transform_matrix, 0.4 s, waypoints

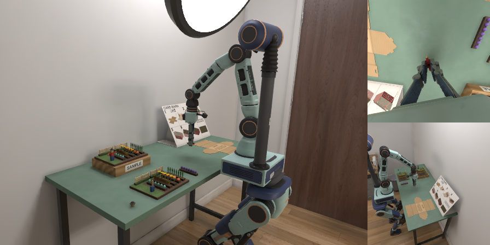R 389 17 109, 0 -1 -100, -43 90 -1, 12. Base. Camera -480 1224 554, 59 -77 -22, -79 -62 3
matrix: -0.904 -0.428 0.003 0.389 -0.428 0.904 -0.009 0.017 0.001 -0.010 -1.000 0.109; gripper: 0.012
base: 0.000 0.000 0.000

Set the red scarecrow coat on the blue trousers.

matrix: -0.704 -0.710 0.003 0.352 -0.710 0.704 0.001 0.161 -0.003 -0.001 -1.000 0.109; gripper: 0.000
